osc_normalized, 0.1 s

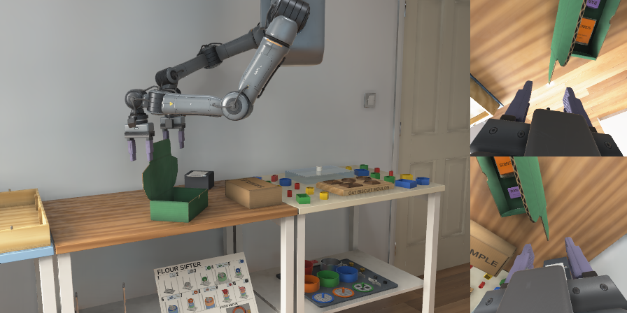R 482 -167 246, -3 1 -100, 97 -25 -3, 56. L 560 136 247, -3 1 -100, -97 25 3, 56. Base. Camera 211 1791 515, 1 -99 -16, -100 -1 -2

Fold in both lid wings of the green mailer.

[-0.005, 0.008, -0.069, 0.000, 0.000, 0.000, 0.36, -0.004, -0.006, -0.070, 0.000, 0.000, 0.000, 0.37, 0.000, 0.000, 0.000]
